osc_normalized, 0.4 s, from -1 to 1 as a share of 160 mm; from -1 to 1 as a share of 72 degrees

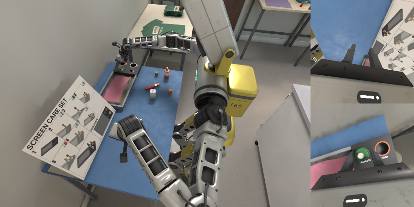R 652 -339 70, 47 -4 -88, -9 -100 0, 47. L 362 297 209, 29 -20 -93, 95 0 30, 40. Base. Camera 168 583 839, 14 -62 -77, -98 -22 0

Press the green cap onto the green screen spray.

[-0.071, -0.005, 0.002, 0.000, -0.001, 0.056, 0.14, 0.000, 0.000, 0.000, 0.000, 0.000, 0.000, 0.28, 0.000, 0.000, 0.000]
